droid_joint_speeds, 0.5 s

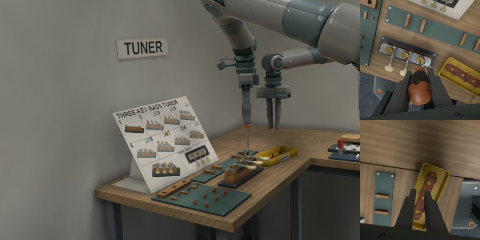R joints 82 73 -89 121 -96 85 -34, 475 -414 127, 0 0 -100, -99 14 0, 18. L joints 114 -10 -116 89 118 -63 105, 507 -168 203, -1 0 -100, 32 -95 -1, 33. Torso joints 787. Base. Camera 67 1153 475, 47 -86 -19, -88 -46 -6

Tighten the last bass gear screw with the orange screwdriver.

[0.00, 0.00, 0.00, 0.00, 0.00, 0.00, 0.00, 0.86, 0.00, -0.01, -0.04, 0.01, 0.01, 0.05, 0.08, 0.82, 0.002, 0.000, 0.000, 0.000]
